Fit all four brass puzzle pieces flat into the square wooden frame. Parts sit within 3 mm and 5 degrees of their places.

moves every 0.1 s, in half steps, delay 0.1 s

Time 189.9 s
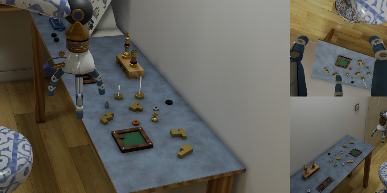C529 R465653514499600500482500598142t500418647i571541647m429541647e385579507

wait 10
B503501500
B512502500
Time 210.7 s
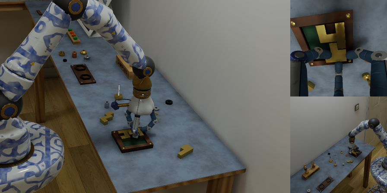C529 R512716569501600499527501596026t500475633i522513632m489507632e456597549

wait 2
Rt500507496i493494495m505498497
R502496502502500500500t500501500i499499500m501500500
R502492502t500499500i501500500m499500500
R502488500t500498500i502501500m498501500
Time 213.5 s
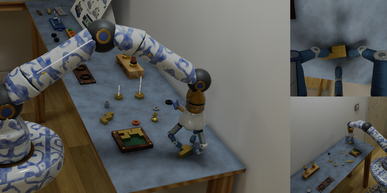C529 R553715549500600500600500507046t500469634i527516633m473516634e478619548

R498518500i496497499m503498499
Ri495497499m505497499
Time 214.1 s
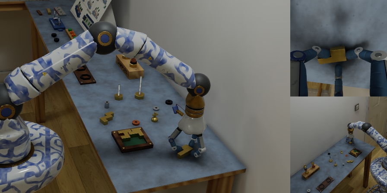C529 R553718549500600500600500507036t500471633i522513633m479512633e479621548

Rt500502500m504497500
Rt500499500m504497500
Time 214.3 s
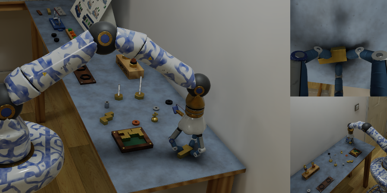C529 R553718549500600500600500507033t500475633i523514633m482510633e479621548

Rm505497500
Rm505497500
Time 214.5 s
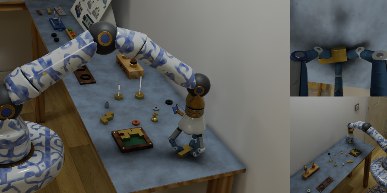C529 R553718549500600500600500507032t500474633i524514633m484509633e479621548

Rm505497500
Rm505497500
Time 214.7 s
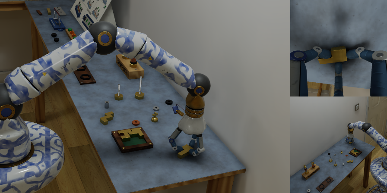C529 R553718549500600500600500507030t500473633i524514633m487507633e479621548

Rt500504499i498498499m503499498
Rt500508497i492495496m507496494
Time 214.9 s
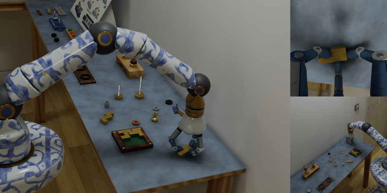C529 R553718548500600500600500507029t500473633i524514633m489506633e479621548

Rt500509496i490494495m508495493
Rt500507497i492495496m506496495
